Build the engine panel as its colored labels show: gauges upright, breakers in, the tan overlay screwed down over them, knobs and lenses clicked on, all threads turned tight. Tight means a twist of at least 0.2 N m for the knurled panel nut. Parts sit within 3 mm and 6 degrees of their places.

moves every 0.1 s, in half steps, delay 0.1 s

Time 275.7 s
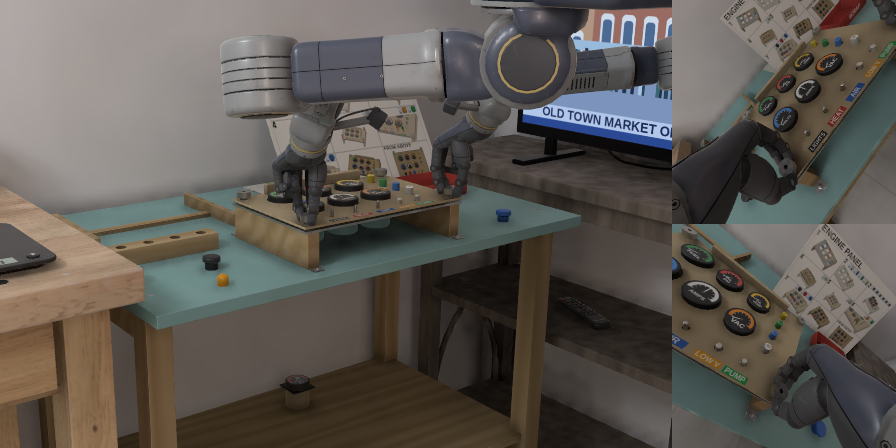C516 R553601671499600499448500585017t514530624i525561626m507562625r490542556l478542551e648541652 L489601623500600499523499403017t516470624i524439625m506437625r490458556l478458551e479533522

R501498496501562498500 L499498498502562499500
R501498496500566500500e431508498 L499498498502564499500t498485495i498507498m500508497r499499500
R501498496500568500500 L499498498500568500500t499483495i498508498m500509497e511556518
R501498496499570498500 L499498498500572500500e517566539
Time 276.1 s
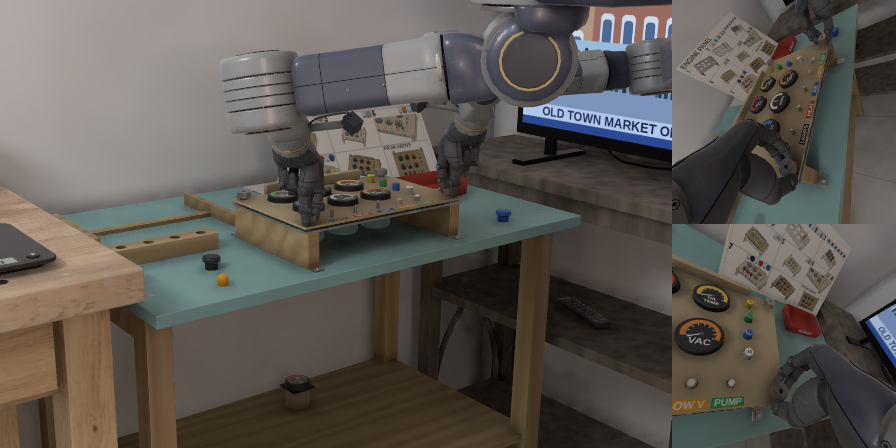C516 R553601671499600500495500600017t515529624i524562626m507561625r490542556l478542551e635544652 L489601623500600500475500403017t516470624i524438625m507437625r490457556l478458551e479537520

R501498496499582498500 L499498498499582498500
R501498496499594498500 L499500498499592498500
R499498496499598498500e405510470 L499500498498600501500
R499498496499600498500t503514496i498489497m499493498 L501498498498602501500t498487496i499507498m499508497
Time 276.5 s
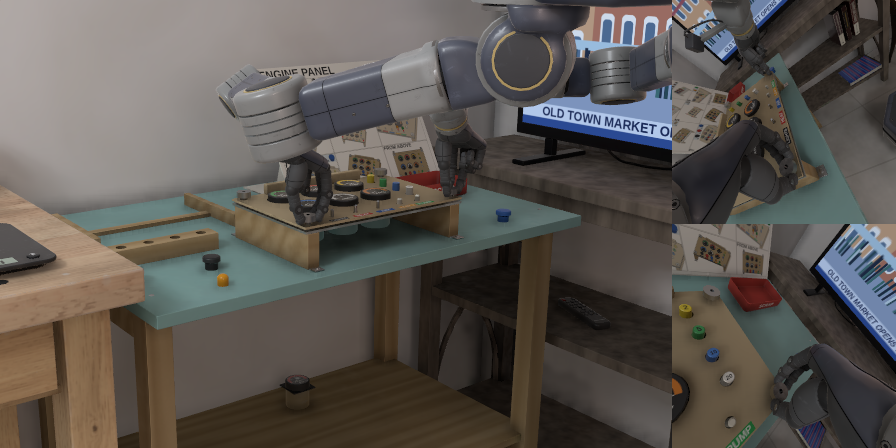C516 R553601670499600500556501583017t515529624i524561626m507561625r490542556l478542551e619547648 L489601622500600500421500438017t516469624i524438625m507437626r490457556l478458551e483547532

R501498496499590498500t501505499i499496499m500497499e421494470 L501498498500590500500t499495499i500503499m500503499
R501498496499572498500t500499500i500501500m500501500e436478478 L501498498500572500500t500501500i500499500m500499500
R501498496499542498500t500498500i500502500m500502500 L501498498498542501500t500502500i500498500m500498500
R501498496500512500500t500497500i500503500m500503500 L503500497t499504500i499497500m500497500
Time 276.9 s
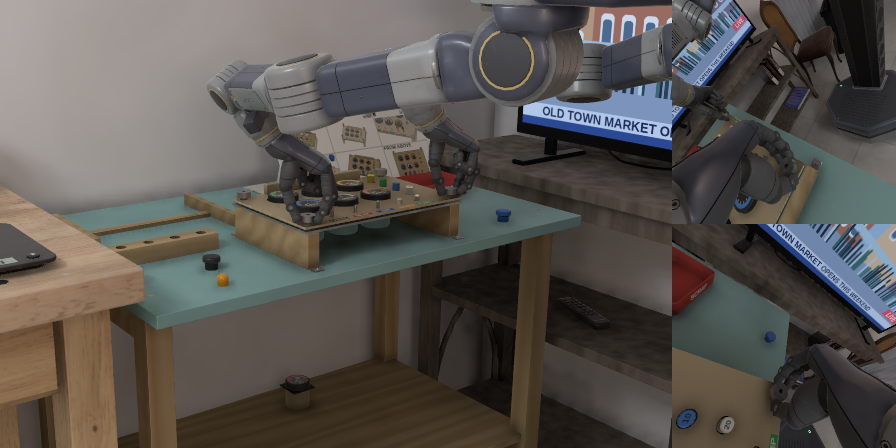C516 R553601670500600500592500539019t515528625i525562626m507562625r490542556l478542551e603545643 L489601623500600501400500491019t517470624i524437626m507436626r490457556l478458551e490542554

R501498496500476500500t501496500i500504500m500504500e513492509 L503500497498478501500t499504500i499497500m500496500
R501498498500446500500t501496500i500508499m500507500r500498503l500500502 L503500495498446501500t499505500i499494500m500494500r500500503l500500502
R502498499500422500500i499506499m500505500r500498506l501498505 L503498495498422501500m500496499r500501504l501502505e460520407
R502498499500406500500t500499500r500498506l500499503 L503498497500406500500t499502500i500498499m500498499r501504505l500501503
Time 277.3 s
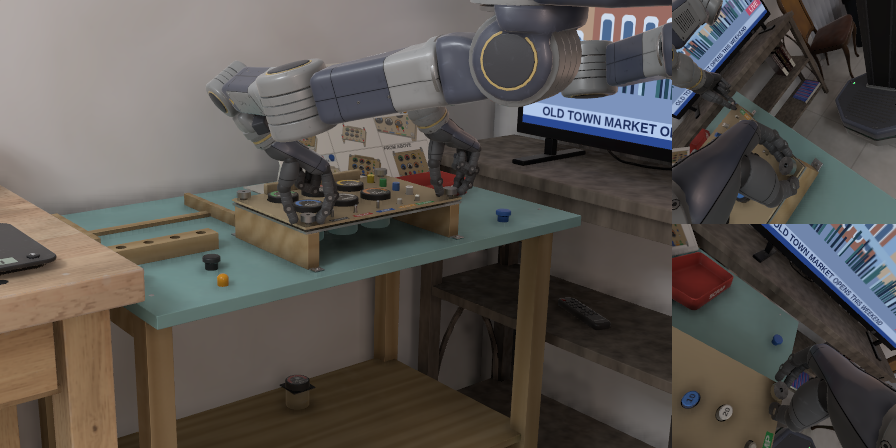C516 R552601670500600500581500558030t515524625i525569626m506569625r490541558l478542552e606544644 L488602623500600500405500469030t516475624i523431626m507430626r490457557l478458552e488543549

R504498499500402500500i499500500r500500503l501498505e578484528 L503498497500402500500r500502505l501502505e473516395
R504498499500404500500i500499500r500500502 L504498499500402500500r500500504
R504500499501412502500r500500502l501499504e580482519 L504496499502410499500r500499503
R501500498501422502500r500500502l500500502 L504496501502420499500r500500502l500500502
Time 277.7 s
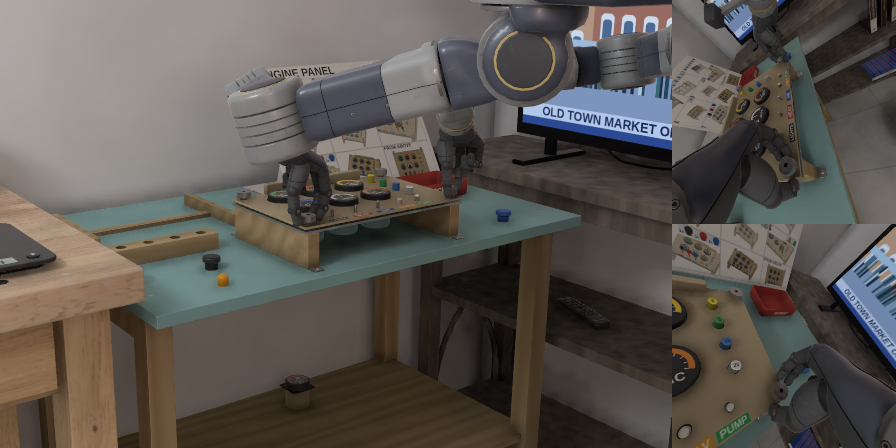C516 R553601670500600500520500598033t515523625i524571625m506570625r490540563l479539558e623541651 L488601622500600499450499413032t515477624i523430625m507429625r490459564l479461558e482546527

R502498499500426500500r500500502 L502498501502426499500r500500502
R502498499500430500500r500500502l500500501e568486504 L502500499500430500500r500500502
R502498499500432500500 L503500497500430500500
R502498499500432500500 L504498499500430500500
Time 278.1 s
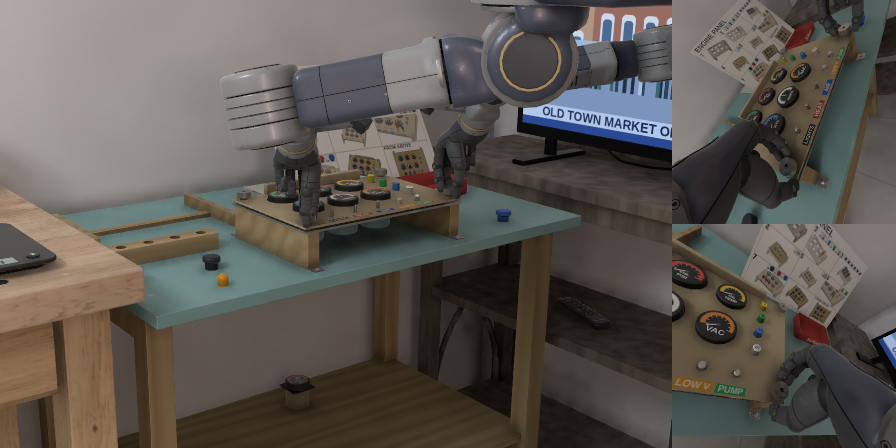C516 R553601670501600500465500594032t515523625i524570625m506570625r490540565l479539559e639538653 L489601622500600499503499400032t515477624i523430625m507429625r490459566l478461559e480541519

R501500498499428502500e551484496 L502498499500426500500
R501500498498424501500e543462499 L500498500500422500500
R502498499500426500500 L500498500502424499500
R501498502501432502500 L500498500501430502500
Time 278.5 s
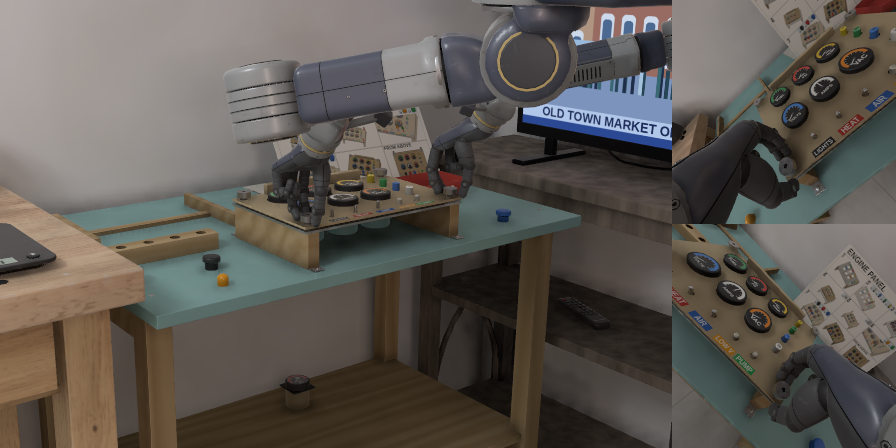C516 R553601670501600500425501566032t515523625i524570625m506570625r490540566l479539560e650533652 L489601622500600499550499414032t515477624i523430625m507429625r490459566l478461559e480541524

R501498502499436502500 L500498500500436500500
R500498500500438500500 L500498500500436500500
R499498498500434500500 L501500498498434501500
R499498498501430502500 L501500498498432501500e524508566
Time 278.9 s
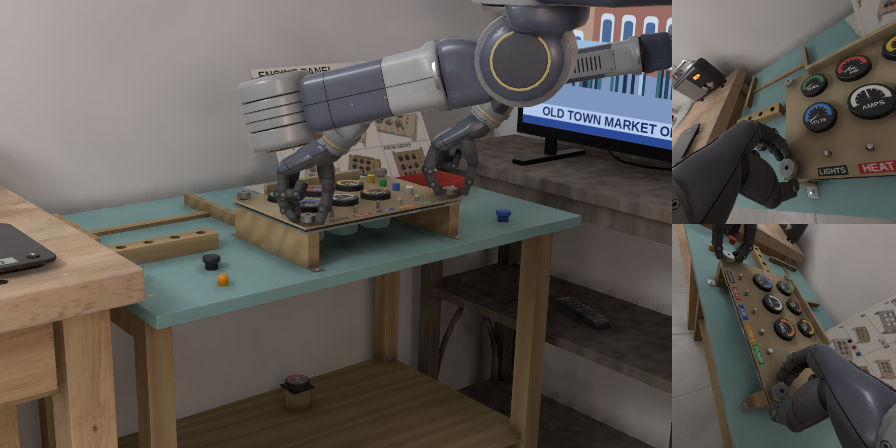C516 R553601670501600500402501522032t515523625i524570625m506570625r490540566l479539560e654534652 L489601623500600500586500450032t515477624i523430625m507429625r490459566l478461559e483545535

R501498496501428502500e467566493 L501500498500430500500
R501498496500418500500 L502500499500420500500
R501502498502406499500 L502500499500408500500e546510578
R499500498502400499500 L499500498500402500500
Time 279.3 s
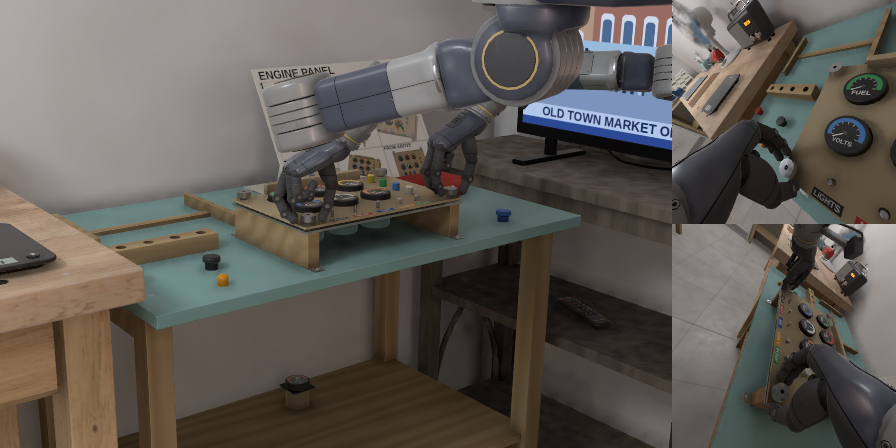C516 R553601670500600499406500466032t515523625i524570625m506570625r490540566l479539560e647546650 L489601623500600500600500504032t515477624i523430625m507429625r490459566l478461559e490548549

R501498498500400500500t500505500i500496500m500495500 L499498498500402500500t500496500i500502501m500504500
R501498498500412500500t500506500i500495500 L501498496498414501500t500495500i500503501m500505500e548490561
R501496496502430499500m500494500 L501498496498432501500i500504500m500505500e534472549
R501496496502460499500t500501500i500495500m500494500 L499496496501460502500t500496500i500506500m500505500
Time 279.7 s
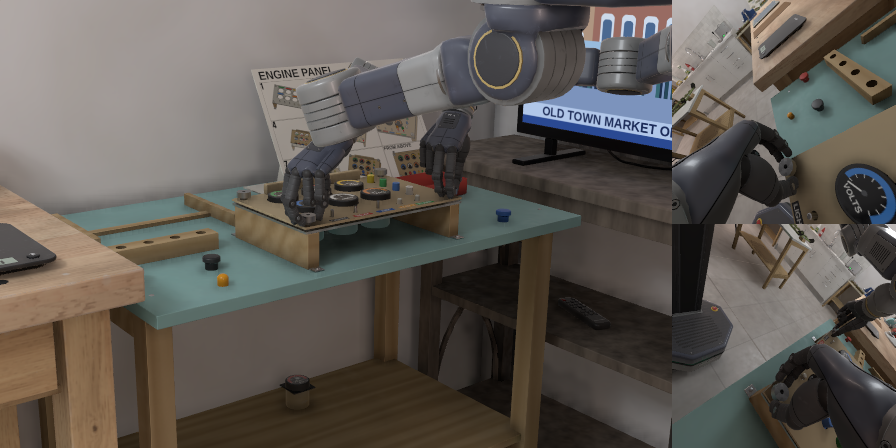C516 R553601670499600499458499409025t515527625i524566625m506566626r490540566l479539560e623543650 L489601623500600499568500573025t515473624i523432626m507433625r490459566l478461559e500548564

Ri500495500m500494500 Lt500496500i500506500m500505500
R503498497t500500499i500495500m500494499 Lt500499500i500505500m500505500
Ri500495500m500499499 Li500501500m500501500
Ri500495500 Lt500492498i500503499m499503498r500500499
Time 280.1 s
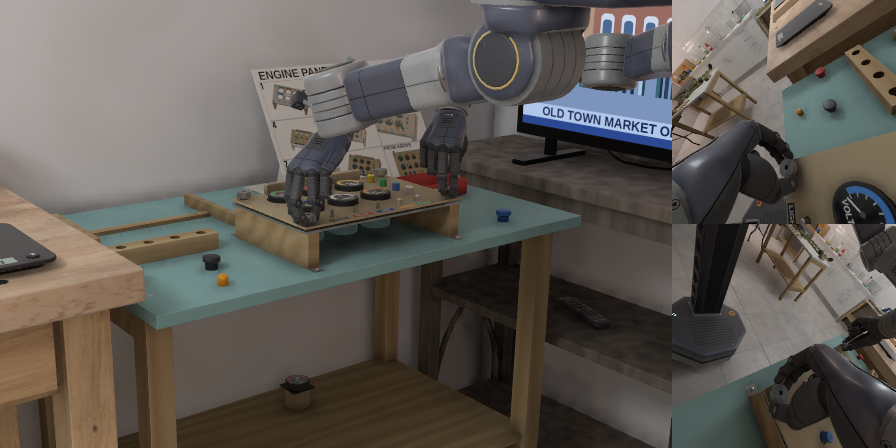C516 R553601670499600499468499405021t515525625i524561626m507561626r490540566l479539560e616541649 L489601623500600500559500581020t515472625i524437626m507437626r490459566l478461559e502546568

Rt500507499i499498499m500497499 Lt501484496i499506498m499506497r500500497l501500497
R502500499502516499500t501514497i499496498m499493498r500500498l500500498 L501500498500516500500t502480494i499509497m499509496
R502498499502542499500t501516496i498494497m499492497r500500497l501500497e553508512 L501500498500542500500r500500497e479498477
R504498499500568500500m499492497 L501498498500568500500t501481494i499509497m500509497r500500497l501500498
R504498499500590500500t502515496i498492497m500491496r500500497l501501497e608522508 L501498498500588500500l501500498e452490445
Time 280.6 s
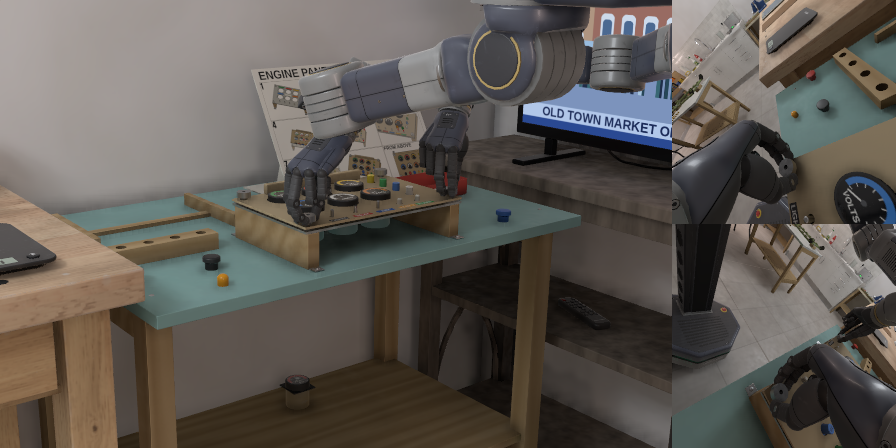C516 R553601670500600500454500411018t515528624i524561625m506560625r490540564l479539558e622542650 L489601623500600500571500570017t517470624i524439625m506437625r490459563l479461557e500546565

R503498497500600500500t502517496i499491497m500490496r500500497 L499498498500598500500t500482494r500500497l500500498
R503498497500600500500i499490497l500500498e598508494 L499498498500598500500r500500497l500500498e451486426
R503498497500594500500t503517495r500500497l500500498 L501498498502592499500
R503498497501584502500m500489495l500500498e555478497 L499498496502582499500t499481494r500499497l500499498e464482429
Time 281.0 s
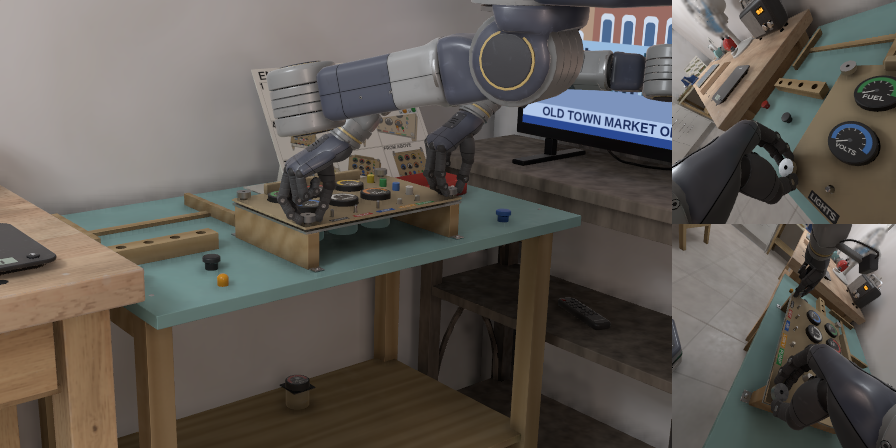C516 R553601670501600500407501463017t514529624i524561625m506561626r490540561l479540555e645546651 L489601623500600500600500507017t517470624i524439625m506438625r490460560l479460554e489543551

R503498497501576502500 L499498496500576500500
R503498495500572500500r500501498l500501498e519476501 L499498498500572500500
R503498495500570500500 L499498498499568498500r499499499l500499499
R503498495500568500500 L499498498501564498500e485488446
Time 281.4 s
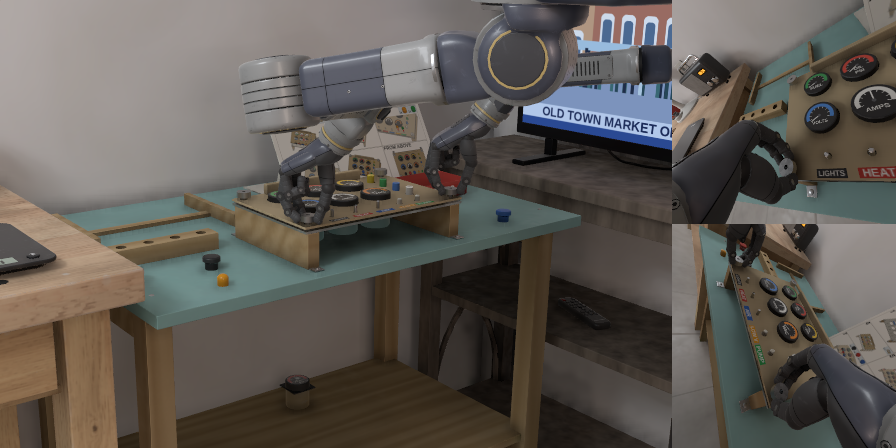C516 R553601671500600500401500515017t514529624i524561625m507561626r490540559l479540553e654541650 L489601623500600500589500454017t516470624i524439625m506437625r490459557l479460552e482540536

R503500495499568498500t504516495r500501499l500501499 L499498498502568499500
R502498493499574498500 L499500498500574500500r500499499l500499499e489476453
R502498493500578500500 L499500498499576498500e491464467
R503498495502574499500i497489496r499501499 L499498496501570498500
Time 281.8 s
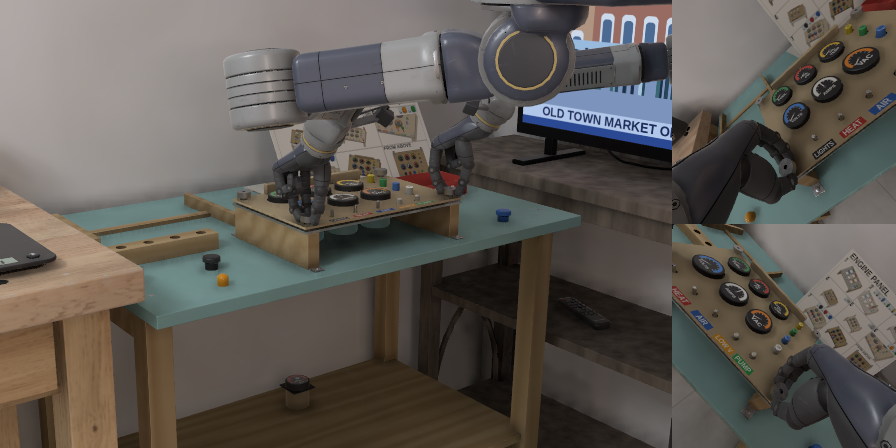C516 R553601671500600500422500562017t515529624i524562626m507561626r490541557l478541552e651539651 L489601623499600499553500415017t516470624i524439625m506437625r490458557l478459551e479536524

R500498494502568499500 L499498496501564498500
R500498494500564500500e438508502 L498498499502562499500
R500498494499564498500 L498498499500562500500
R500498494499566498500 L500498500499564498500
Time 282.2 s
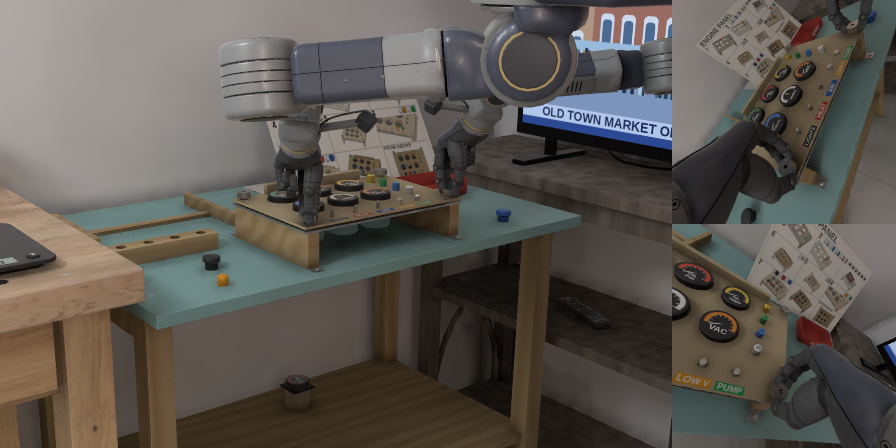C516 R553601671499600500466499594017t516529624i523562626m507561626r490542556l478542551e640543652 L489601622500600499503499400017t516469624i524439625m506437626r490457556l478458551e479534520

R500498494499568498500 L500498500501568498500e516566527
R501498496499576498500 L500498500501576498500
R501498496500588500500e412510481 L499500498499588498500
R501498496500598500500 L500500500498598501500
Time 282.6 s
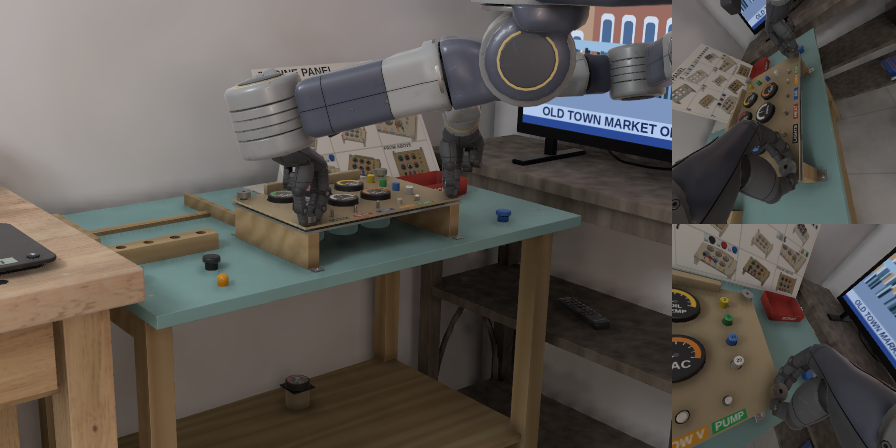C516 R553601671500600500524500597017t516529624i523562625m507561626r490542556l478542551e625546650 L489601622500600500447500415017t516469624i524439625m506437626r490457556l478458551e481545525

R499498496499602498500 L500498500500602500500
R498498494499594498500t501509498i499495498m499495498e416500467 L500498500499594498500t499491498i499505499m500505498
R500498494500580500500t500501500i500501500m500501500e433480477 L500498500498580499500t499500500i500501500m500501500
R499498496500556500500t500499500i500502500m500502500e454474484 L502498499498554501500t500502500i500499500m500499500
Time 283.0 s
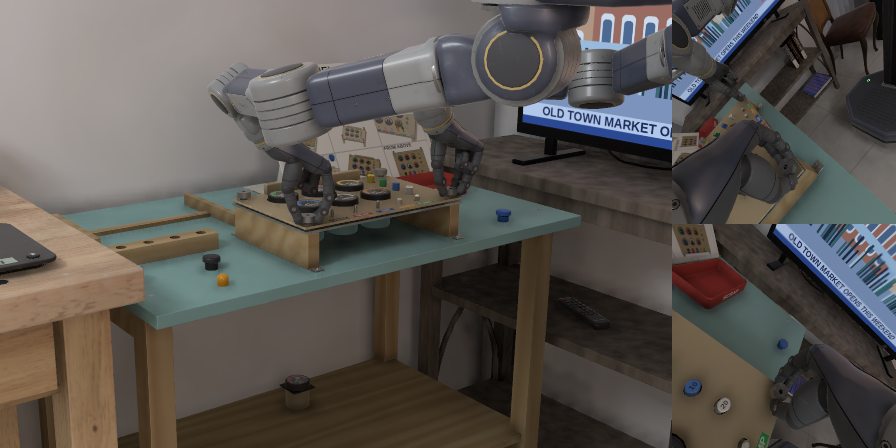C516 R553601670500600500583500556018t516528624i523562625m507560625r490542556l478542551e607548644 L489601622500600500404500473017t516469624i524438625m506437626r490457556l478458551e487543547

Rt500497500i500502500m501503500 L504498499500524500500t500503500i500498500m500497500
R501498496500490500500t501496500i500503500m500503500 L501500498500490500500t499503500i500497500m500496500
R501498496500458500500t500494500i500507500m500508500r500499502l500499501 L501500498500458500500t499506500i500493500m500494500r500501502l500501501
R501498498500432500500t500498500i500507500m499508499r501497503l500500503 L503498495500430500500t499504500r500503503l501503503e460522416
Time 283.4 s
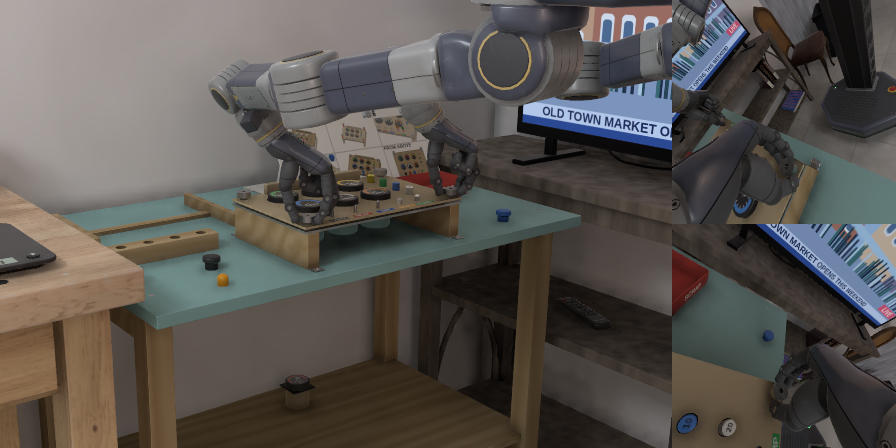C516 R553601670500600500593500538024t516525624i523565626m507564626r490542556l478542551e603545643 L488602623500600500400500493023t516473625i525435626m506434626r490457556l478458551e491541555

R504498499500412500500t499499500i500504500m499505499r500499506l500499504e564488530 L503498497500410500500i499496500r500502506l501502506
R504498499500402500500m500501500r500499504 L503498497500402500500r500501504l501502505
R504498499500402500500i500499500m500499500r500500503l501497504e580484528 L504498499500402500500r500500503l500500502e480512406
R502500499500408500500r500500502l501498503 L504498499500406500500r500500502l500500502
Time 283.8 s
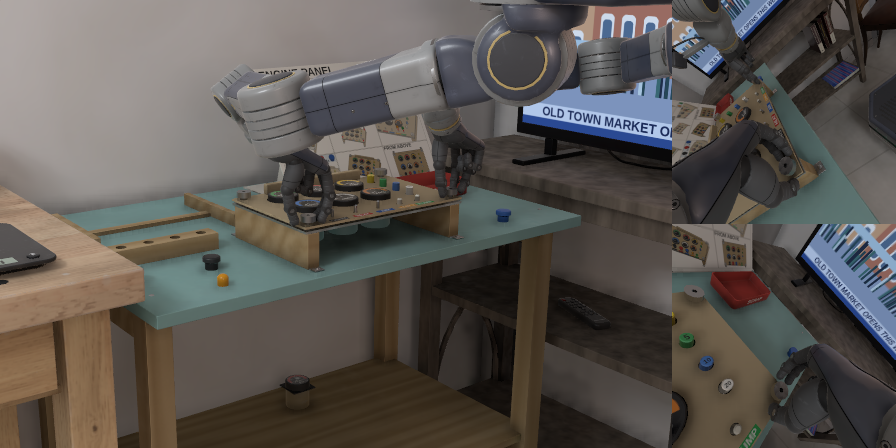C516 R553601670500600500552500585034t515523624i523571626m506571625r490540561l478541555e617543649 L488602622499600500424499436032t515477625i524430626m506429626r490460561l479461556e483546534

R502500499500418500500r500500502l501499503e575484515 L502498499502416499500r500500502e487484445
R501498498500426500500r500500502 L502498501502424499500r500500502l501501502
R502498499500428500500r500500502l500500502e568486506 L502498499502428499500r500500502l500500502e494478479
R502500499499430502500r500500502 L504498499500430500500r500500502l500500502
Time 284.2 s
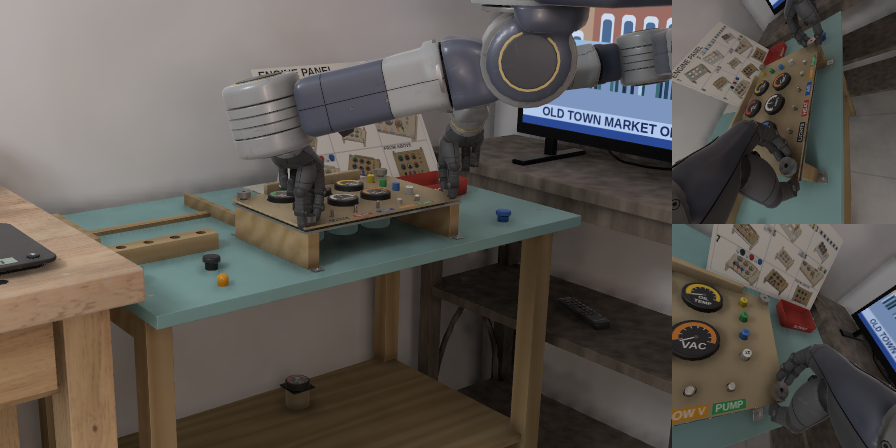C516 R553601670501600500497500600033t515523624i523570626m506571625r490540564l479539558e633539652 L488602622499600500472499404032t515477625i524430626m506429626r490460563l478461558e480543520

R502498499499432502500e558488499 L504498499500430500500r500500502l500500501
R502498499500430500500 L502498499500428500500
R502498499500426500500e545472498 L500498500500424500500
R501500498498424501500e535462499 L501498502502422499500
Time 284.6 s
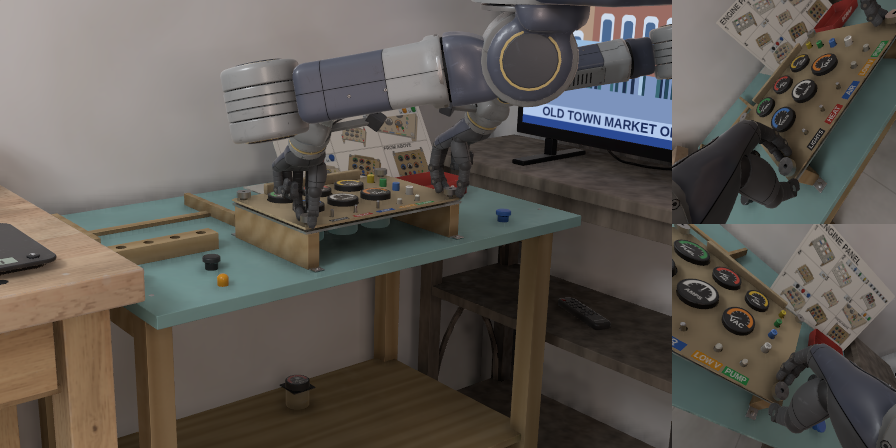C516 R553601670501600500440500580033t515523624i523570626m506571625r490540566l478539560e647536652 L489602622500600499531499405032t515477625i524430626m506429626r490460566l478461560e480540521

R502498499499430502500 L500498500502428499500
R500498500501436502500 L499498498500434500500
R500498500500438500500 L499498498498436501500
R500498500500436500500 L502500499498436501500
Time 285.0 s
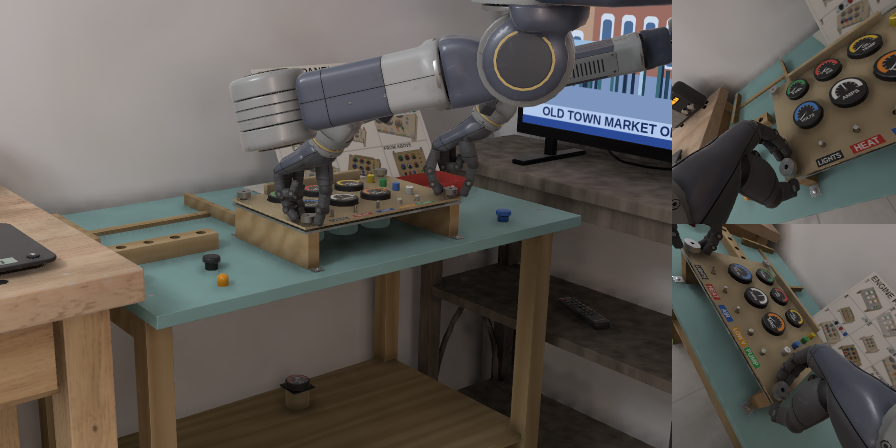C516 R553601670501600500410501543033t515523624i523570626m506571625r490540566l478539560e653532652 L489601622500600500572500431032t515477625i524430626m506429626r490460566l478461560e482544530

R499498498501432502500 L502500499500434500500e522506565
R499498496501430502500e473568493 L501500498500432500500
R501498498500422500500 L499498498500422500500
R503500497500410500500 L501500498500410500500
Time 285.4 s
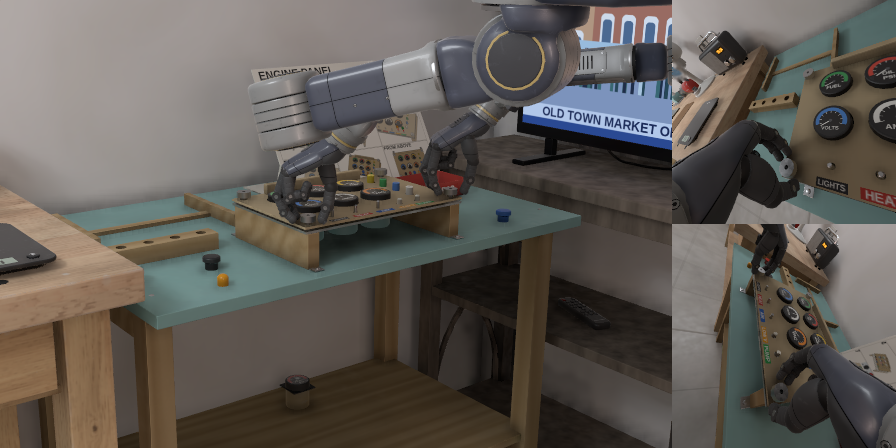C516 R553601670500600500401500488033t515523624i523570626m506571625r490540566l478539560e651542651 L489601623500600500598500481032t515477625i524430626m506429626r490460566l478461560e486546544

R499500498502402499500 L501500498498404501500e551508581
R499500496502398499500i500499500 L499500498498402501500t500499500i500502500m500502500
R501498498500406500500t500505500i500495500m500495500 L499498498500408500500t500494500i500506500m500506500
R501498498500422500500i500495500 L501500496500422500500i500506500e540478555
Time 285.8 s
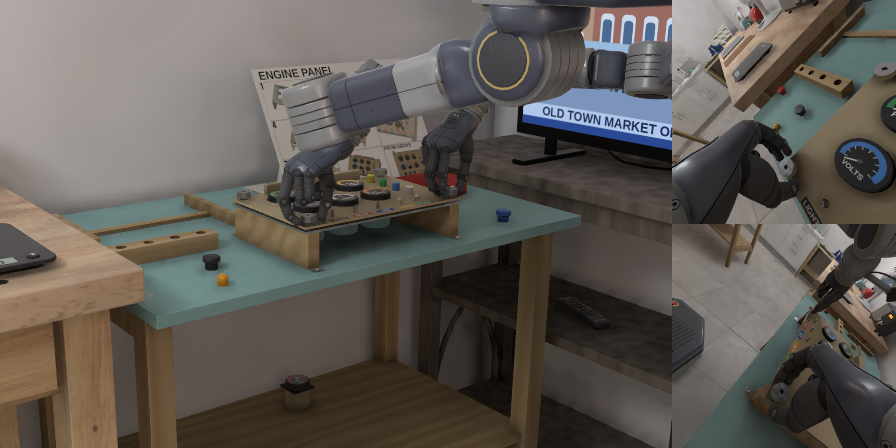C516 R553601670500600500433500425033t515523624i523570626m506571625r490540566l478539560e632544651 L489601623500600500586500551032t515477625i524430626m506430626r490460566l478461560e497549560

R501496498502448499500t500505500i500494500 L501498496501450502500t500495500i500506500m500506500
R503496497502478499500t500501500i500494500m500495500 L499496498501480502500t500495500i500507500m500506500
Rt500499500i500494500 L501498498500496500500t499500500i500506500m500503500
Ri500494500m500495500 L501498498t500498499i500502499m500502499
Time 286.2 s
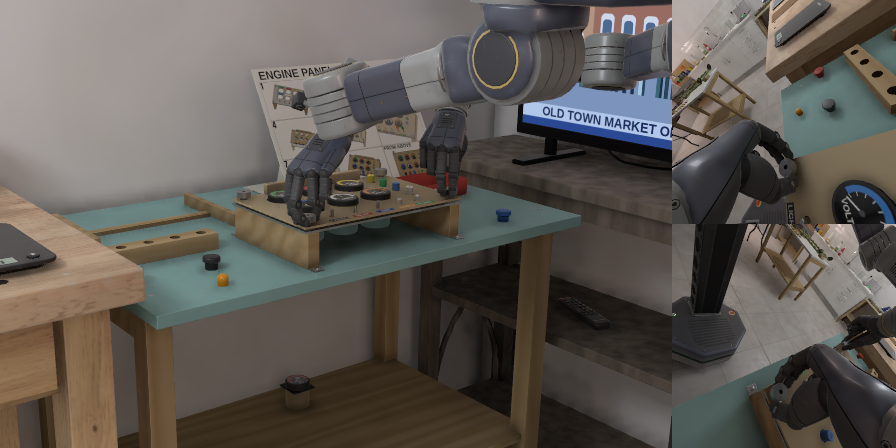C516 R553601670500600499468499405023t515527625i524563626m506565625r490540566l478539560e616541649 L489601623500600500559500580020t515472625i524437626m506436626r490460566l478461560e503546568

Ri500499499m500495500 Lt501490497i499504498m500505497r500500498l501500499
Ri500500499m500495500 Lt501483495i498507497m499508496r500500497l501500497
R504500499502506499500t500506499i499495499m500498499 L501498498500506500500t502480494i498509497m499510496e498494501
R504500499502530499500t501513497i499491498m500496497r500501498l501501498 L501498498500532500500r500500497l501500497e481490484
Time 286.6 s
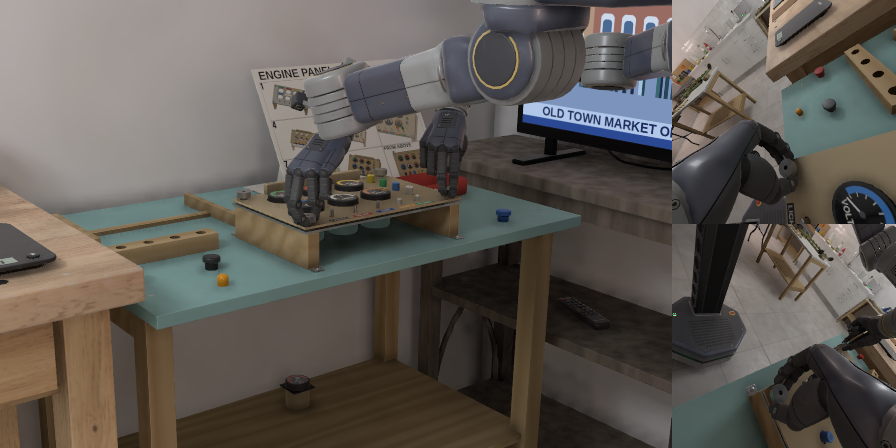C516 R553601670500600500468499405021t515525625i524562626m506561626r490540566l478539560e616541649 L489602623500600500559500580018t515471624i524438626m507437626r490460565l479461559e503546568

R504500499500560500500t501519495i498487497m499492496r500500497e577514514 L501498498500560500500i499509497r500500497l501499497
R504500499500584500500t502519495i498488496m499491496l501500497 L501498498500582500500t500482494
R504500499500598500500t504518495r500500497l501500497 L501498498500594500500r500500497l500500498
R504498499500600500500r500500497e605514496 L501498498500598500500l500500498e452490430
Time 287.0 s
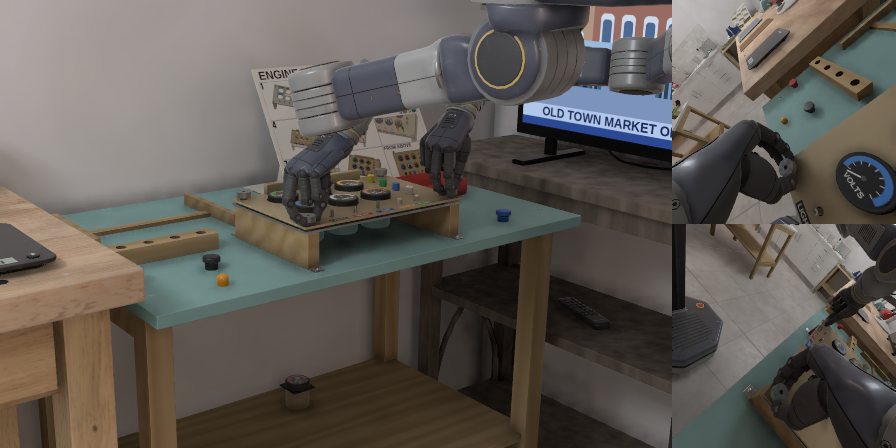C516 R553601670500600500434500425017t513528624i524560626m506561625r490540563l479540558e631544651 L489602623500600500587500550017t517470624i524439625m506438625r490460561l479460555e496545560

R504498499500598500500r500500497l500500498 L499498498500596500500i498509497r500499497l500500498
R503498497501590502500r500500497l500500498e567486494 L499498496500586500500e460482428
R503498497501580502500 L501498496502578499500
R503498497500574500500t505517495r500501497l500501498 L499498498502572499500t499482494r500499499l500499499
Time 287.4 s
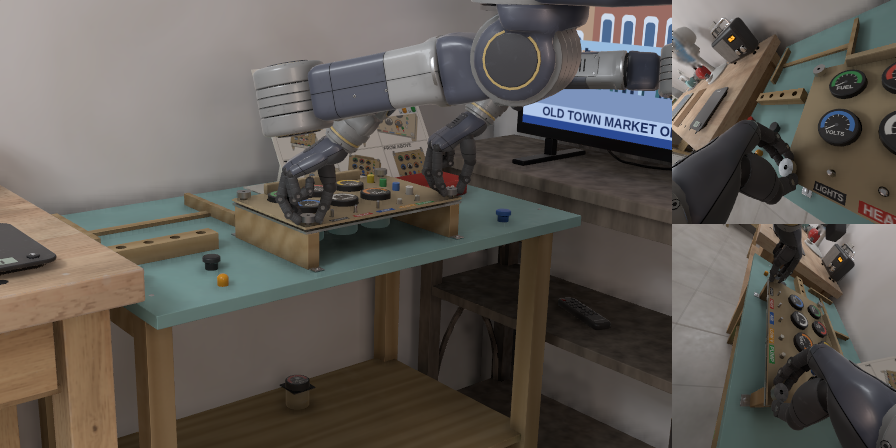C516 R553601670501600500401501488017t513528624i524560626m506561625r490540560l479540555e651544650 L489602623500600500598500480017t517470624i524439625m506438625r490460558l479460552e486542545

R505498496500570500500e511476503 L499498498500568500500e480486441
R505500495500568500500 L499498498500566500500
R505500495500570500500t505516495i497487495r499501499l500501498 L499496498500566500500r499499499l500499499e485484446
R503500495500574500500 L499498496501572498500
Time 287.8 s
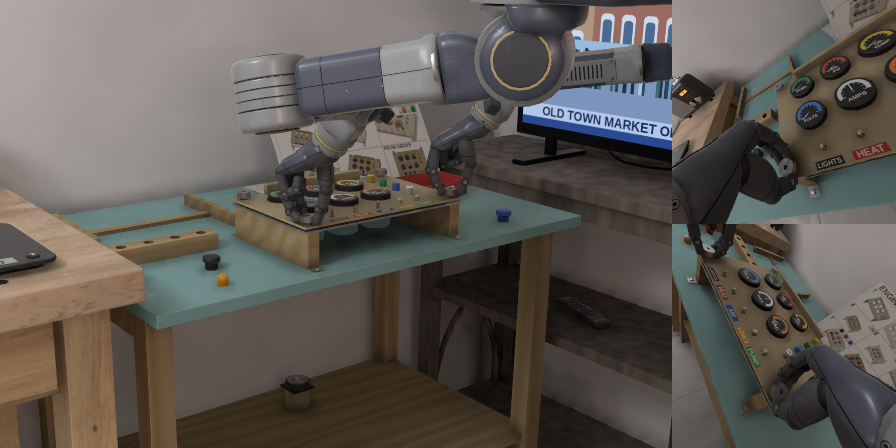C516 R553601671500600500409500540017t514529624i524561626m506561625r490541557l479540553e654539651 L489602623499600499574500432017t516470624i524439625m506438625r491459557l479459552e481539531

R503498495500578500500 L499498496499576498500e490470457
R502498493500576500500i498486495r500502499 L499498498499574498500e493464475
R502498493500570500500 L499498498501566498500
R502498493500564500500 L499498498502562499500
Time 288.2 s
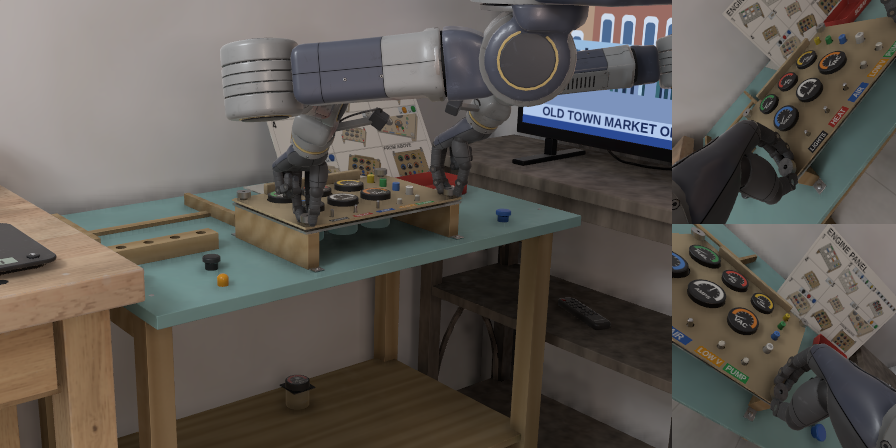C516 R553601671500600500439500579017t515529624i524561626m506561625r490542557l478541551e647541652 L489602622500600499532499405017t516469624i524438625m506437626r490458556l478459551e479533522

R502498493500564500500 L498498499500562500500t498483495r500499499
R500498494499566498500e431508498 L498496499500564500500
R500498494499568498500 L500496500502568499500e512558522
R500498494500572500500 L500498500501572498500e519564538
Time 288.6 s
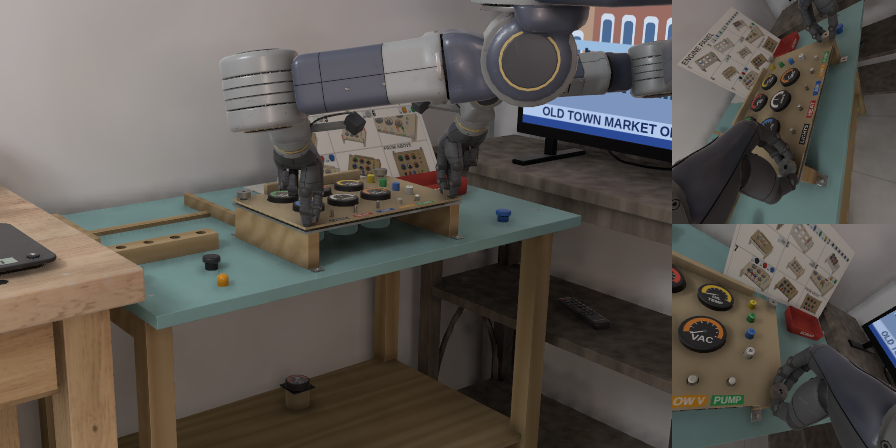C516 R553601671500600500491500600017t515529624i525561626m506560625r490543556l478541551e635544651 L489602622499600499478499402017t516470624i524438625m506437626r490457556l478458551e479538521

R500498494500584500500 L498498499499582498500
R500498494500594500500m500493497 L499498498500594500500
R499498496500600500500e405508470 L499498498500600500500
R499498496499600498500t503512497i498490497m500495498 L500498500500598500500t499487496i499507498m500506497
